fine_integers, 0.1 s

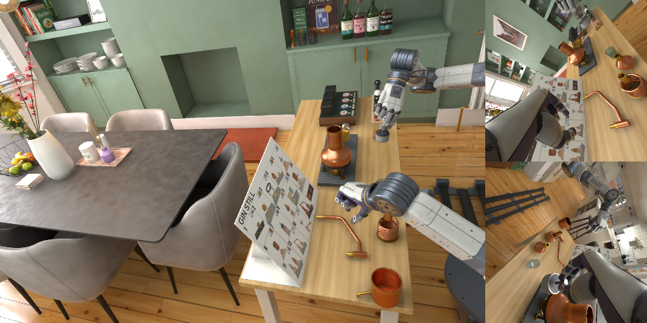R 488 -79 241, 36 -1 -93, 1 100 -1, 3, tips 16 38 124, 23 56 125, 5 57 125, -10 41 57, -22 41 51. L 582 324 212, 35 0 -94, -38 91 -14, 14, tips 15 -26 124, 16 -67 126, 6 -44 74, -10 -40 66, -21 -39 59. Base. Camera 542 976 899, 36 -74 -58, -93 -29 -21
48844,-7854,24089,115,27750,-124,337,1557,3824,12402,2342,5602,12512,537,5719,12547,-1018,4131,5689,-2169,4141,5108,58241,32393,21213,-5828,27306,-1046,1426,1511,-2624,12422,1557,-6722,12555,604,-4377,7427,-976,-4019,6607,-2112,-3912,5936,0,0,0

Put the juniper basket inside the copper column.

51641,-7953,28546,123,27746,-144,0,1612,5423,11801,2180,4802,12209,527,4830,12148,-1045,4153,5684,-2119,4104,5160,58238,32400,21215,-5827,27306,-1057,1415,1497,-2637,12421,1596,-6823,12487,546,-4452,7466,-980,-4026,6595,-2083,-3913,5935,2,7,-2
